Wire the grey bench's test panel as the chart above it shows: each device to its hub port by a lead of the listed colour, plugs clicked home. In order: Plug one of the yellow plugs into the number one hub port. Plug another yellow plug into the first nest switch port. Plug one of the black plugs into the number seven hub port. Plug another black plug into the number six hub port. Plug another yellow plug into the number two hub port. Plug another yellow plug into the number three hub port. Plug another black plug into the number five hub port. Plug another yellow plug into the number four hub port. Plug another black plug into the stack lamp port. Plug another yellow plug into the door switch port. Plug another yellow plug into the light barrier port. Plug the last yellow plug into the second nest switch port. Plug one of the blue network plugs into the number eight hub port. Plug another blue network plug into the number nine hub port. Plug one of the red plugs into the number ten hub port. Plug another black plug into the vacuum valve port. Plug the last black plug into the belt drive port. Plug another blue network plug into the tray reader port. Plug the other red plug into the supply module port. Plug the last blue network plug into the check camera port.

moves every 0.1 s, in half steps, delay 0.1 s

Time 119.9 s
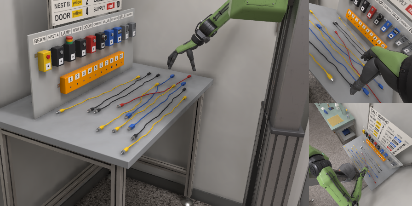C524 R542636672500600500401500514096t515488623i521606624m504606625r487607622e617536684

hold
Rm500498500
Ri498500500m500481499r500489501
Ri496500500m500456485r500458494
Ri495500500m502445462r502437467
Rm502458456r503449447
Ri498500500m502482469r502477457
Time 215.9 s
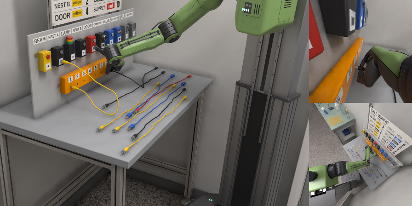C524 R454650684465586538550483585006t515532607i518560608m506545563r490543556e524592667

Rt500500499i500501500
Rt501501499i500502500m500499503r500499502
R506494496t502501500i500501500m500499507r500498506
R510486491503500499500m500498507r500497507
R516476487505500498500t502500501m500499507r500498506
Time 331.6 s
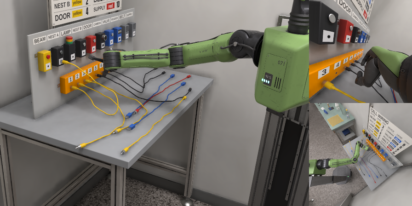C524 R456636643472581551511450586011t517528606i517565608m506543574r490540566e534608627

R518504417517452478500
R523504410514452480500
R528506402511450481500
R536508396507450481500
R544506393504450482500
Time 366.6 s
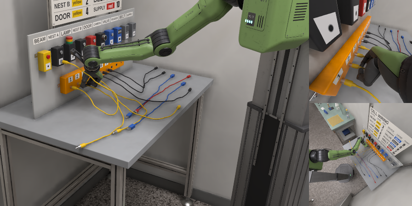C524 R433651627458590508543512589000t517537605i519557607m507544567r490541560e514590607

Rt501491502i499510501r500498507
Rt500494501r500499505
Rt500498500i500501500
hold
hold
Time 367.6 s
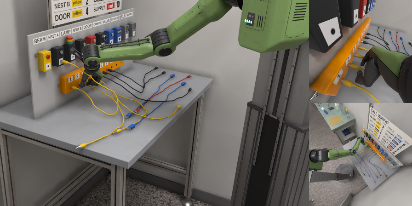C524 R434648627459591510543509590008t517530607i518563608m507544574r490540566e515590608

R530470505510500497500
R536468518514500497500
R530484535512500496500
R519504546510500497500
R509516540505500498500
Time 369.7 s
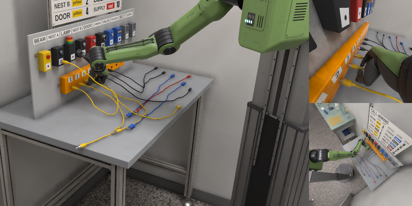C524 R439651639460590517543502590002t517534607i518559608m507544574r490540566e519590614

Ri501495500
Rt500496500i500495500
Ri500495500
Rt501504497i501496497m500500499r500500499
Rt501514494i502490493m500500497r500500497
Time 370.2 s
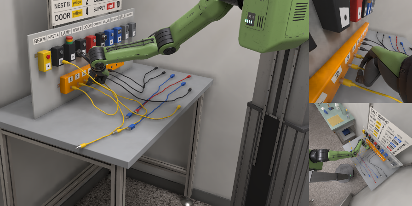C524 R439651639460590517543502590000t518533606i519552608m507544574r490540566e519590614

Rt502521489i503485488
Rt502516492i502487491m500500497r500500497
R499498497t502515492i502486491m500500497r500500497
R497496497m500500497
R494496498t502515491m500500497r500500497
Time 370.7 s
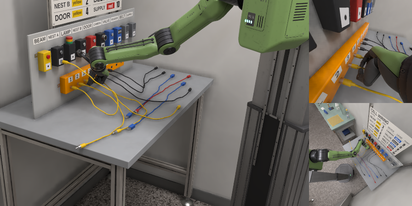C524 R439651639460590517543503590000t517537605i519552607m507544569r490540561e519590614

R491498501499500502500t502516491i503485490m500500497r500501497
R488498504t503517490i504484489m500500497
R487498506m500500497r500501498
R487498506498500499500m500500497r500501498
Rt503517490i504483489m500501498
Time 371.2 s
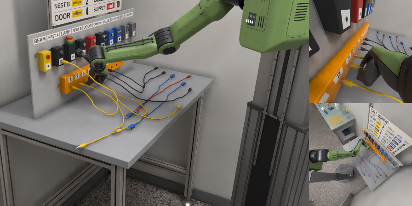C524 R438651639460590516544503590000t517538605i519552607m507544564r490542557e518590613

R493500502
R496500499500498500500m500501499r500501499
R496498499t503512494i503489493m500500502r500500502
Rt501501499i500501498m500498504r500499505
R496498500500500500500t501494502i499510500m499499506r500497507
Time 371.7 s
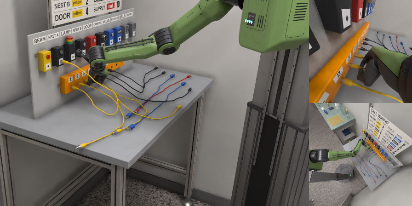C524 R438651639460590516543503590000t517537605i519554607m507544566r490541560e518590613

Rt501492503i499511501m499499508r500498507
Rt501492503i499510501r500500505
Rt500497500i499504501m500500505
Ri499500500
Rt500501499i500498500
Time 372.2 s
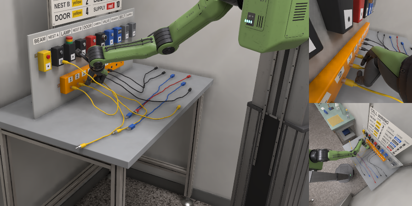C524 R438651639460590516543503590008t517530607i518564608m506543574r490540566e518590613

hold
Ri500499500
hold
hold
hold
R505494498503500499500
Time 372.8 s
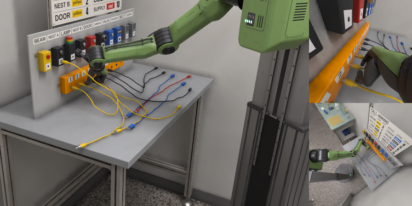C524 R438651639460590516543503590007t518531607i518563608m506543574r490541566e518590613

R510488495
R515480493505500498500
R520474492508500496500
R523464489508500496500
R523458485510498497500
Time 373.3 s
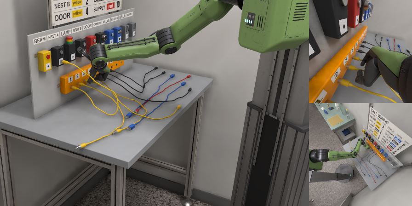C524 R442645637462590520543498590007t518531607i518563608m506543574r490541566e521590617

R511456483507492498500
R498456482504488500500
R490464486504488501500
R489476490501490503500
R493488495
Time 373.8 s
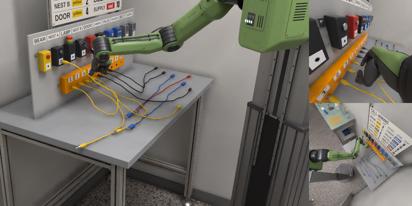C524 R442635633460589521535494594007t518531607i518563608m506543574r490541566e522589621

hold
hold
hold
B500500495
B500500481
B500500463
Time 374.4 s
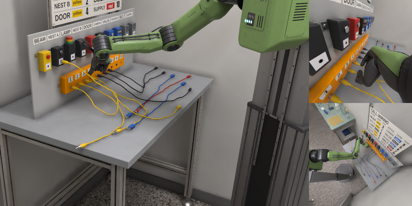C524 R444635638460589522538494592007t518531607i518563608m506543574r490541566e524589622

R501500503500500500500 B500500451
B500500450
B500500461
B500500480
hold
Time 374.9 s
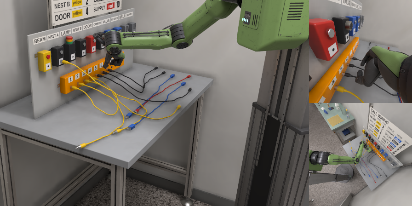C524 R457635659463589527549494587007t518531607i518563608m506543574r490541566e534588634

hold
hold
R502500501
hold
R501500498
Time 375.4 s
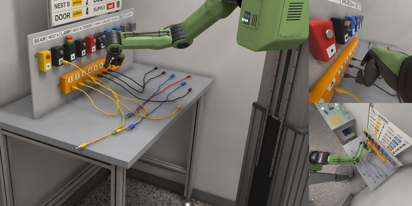C524 R456635658463589527549494587007t518531607i518563608m506543574r490541566e534589634

hold
hold
hold
hold
R499514497498496499500
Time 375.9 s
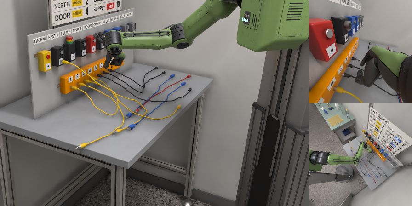C524 R456635658463589527549494587007t518531607i518563608m506543574r490541566e534589633

R495530496496492499500
R490542498494492500500
R483546505492494499500
R481536506494496500500
R485522505496498500500
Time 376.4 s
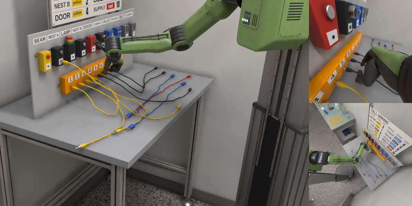C524 R453645659463591520544499590007t518531607i518563608m506543574r490541566e533591630

R490508503497498501500
R497502501
hold
hold
hold
hold
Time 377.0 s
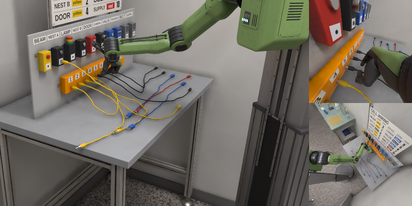C524 R452646659462591519543500590007t518531607i518563608m506543574r490541566e532591630

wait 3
R496510505497500501500
R490522509
R488528510495500502500
R486526508495500502500
R492518505
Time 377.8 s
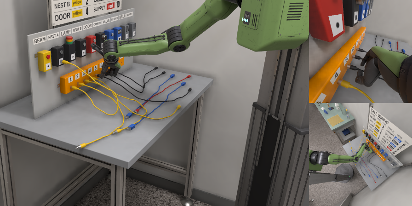C524 R450651661461591516543503590007t518531607i518563608m506543574r490541566e530591627

R497506501
hold
Rt500503500i501496500
Rt500504500i501495500
Rt500504500i501495500
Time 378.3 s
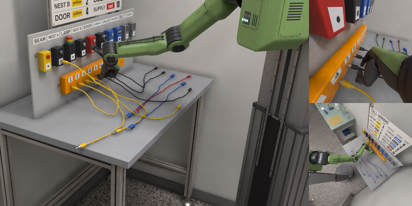C524 R450651661461591515543504590003t518534607i519559608m506543574r490541566e530591627

Rt500503500i500495500
Rt500497500i500495500
Ri500495500
Ri501495499
Ri501495499
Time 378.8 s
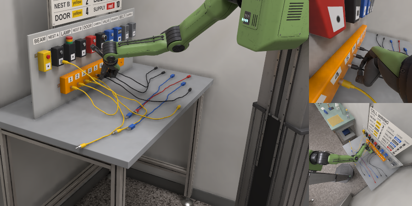C524 R450651661461591515543504590002t517531607i519553608m506543574r490541566e530591627

Ri501495499
Ri500498500
Rt501506497i501496497m500500499
Rt501513494i502491493m500500497r500500497
Rt501511496i502492495
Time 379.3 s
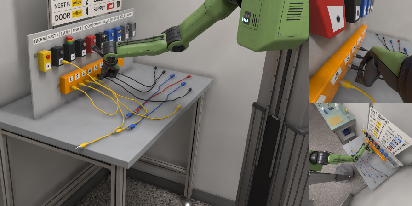C524 R450652661461591515543504590000t518534606i520550607m506543573r490541565e530591627

R497496497t501509496i501492495m500500497r500500497
R496494494499500502500t501510496i502491495m500500497r500500497
R492496497t501510495i502490494m500500497
R493498502t501512494i502488492m500500497r500500497
R490500505t502514492i503486490m500500497r500500497
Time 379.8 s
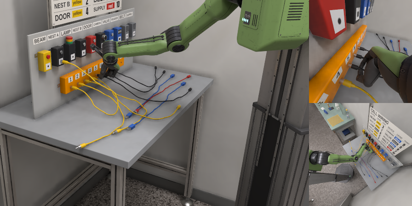C524 R449651661460591515543504590000t517535606i520550608m506544568r490541560e529590627

R486500508t502516491i503485489m500500497
Rt503518490i504483488m500500497r500501497
R488498504500500500500t503519489i504482487m500500497
R491498501m500501498
R496498499i504483487r500501499
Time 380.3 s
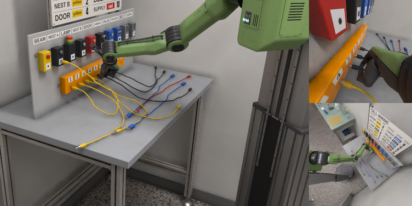C524 R449651661460591514544505590000t516535606i519550607m506544564r490542556e529590626

R497498497t503514493i502489491m500500502r500500502
R496498499t502503499i500503498m500497504r500499505
Rt501496500i498512500m500499506r500498508
Rt502495501i498513501m500500506r500499508
Rt501494501i498511501
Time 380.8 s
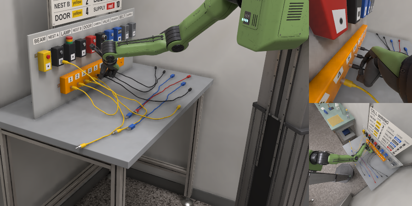C524 R448651661460591515543505590003t517533606i518560607m507543570r490540564e529590626

Rt500497501i499504501m500499503
Rt500499500m500500503
Rt500501500i500499500
Ri500499500
hold
hold
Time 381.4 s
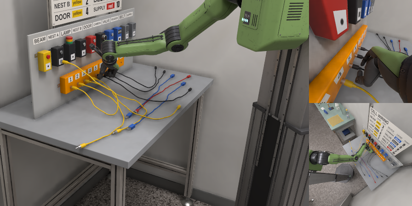C524 R448651661460591515543505590008t517531607i518564608m507543574r490540566e529590626

R505492498503500499500
R513484494503500497500
R520474492508500496500
R526466493508498495500
R538452501515494488500
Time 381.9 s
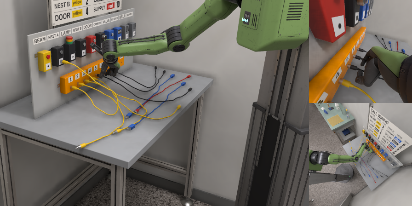C524 R451647660462591518543501590007t517531606i518564608m507543574r490540566e532590630

R553446513522486480500t500497500i500502500
R561454536526478469500
R563468555527474461500
R555488571527470457500
R548504577523468455500
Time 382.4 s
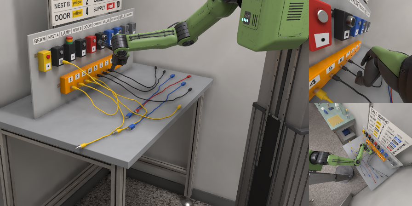C524 R466637668480593532524473593011t517528606i518566608m507543574r490540566e542584643

R541518579518470458500
R534526576514472462500
R526528569510474467500
R516528559505476474500
R510522542502482482500
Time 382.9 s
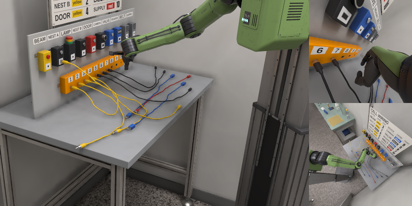C524 R476642687502591541488460591011t517528606i518566608m507543574r490540566e547580649

R507514528502488490500
R503506514501494496500
R502502505
hold
R501500498500500500500
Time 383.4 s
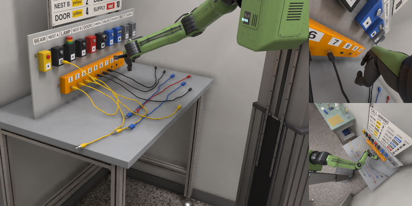C524 R477645693505591542478460589011t517528606i518566608m507543574r490540566e548579650

B500500499
B500500489
B500500471
R501500503 B500500453
R505500504 B500500446
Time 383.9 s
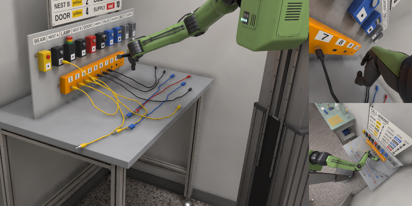C524 R491645704509591541486460591011t517528606i518566608m507543574r490540566e555579654

R503500503 B500500450
B500500464
R497498497
R496498494
hold
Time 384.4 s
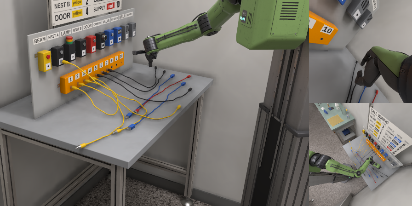C524 R504645714512591540494460592011t517528606i518566608m507543574r490540566e566579659

hold
hold
hold
R500502500
R498512499e500512500
